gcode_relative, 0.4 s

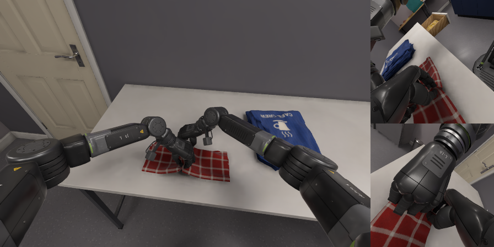R 536 -35 874, 0 0 -100, 24 97 0, 3, tips 17 40 123, 21 58 125, 3 59 125, -13 54 122, -28 56 109. L 449 -15 874, 1 0 -100, 21 98 0, 1, tips 15 -41 123, 21 -56 124, 4 -58 125, -13 -55 122, -27 -56 109. Base. Head -3 45. Camera 75 -4 1486, 71 -4 -71, -5 -100 0

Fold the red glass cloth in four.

T1 G91 G1 X0.0 Y0.2 Z19.5 A0.0 B0.0 C0.0 S0.0
T2 G91 G1 X0.0 Y0.0 Z19.6 A0.0 B0.0 C0.0 S0.0
T2 M100 (index) 0.3 0.6 0.9
T2 M100 (ring) -0.1 1.2 -0.7
T2 M100 (little) 0.0 1.0 0.0
